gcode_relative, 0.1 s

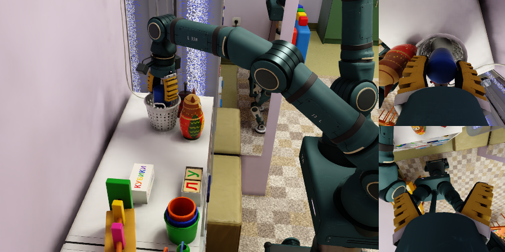R 369 -137 417, 0 0 -100, 0 -100 0, 87. L 640 -90 116, 5 6 -100, 75 -66 0, 50. Camera 466 868 679, 8 -81 -58, -99 -10 1

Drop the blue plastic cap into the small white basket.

T2 G91 G1 X0.0 Y0.0 Z0.0 A0.0 B0.0 C0.0 S44.9
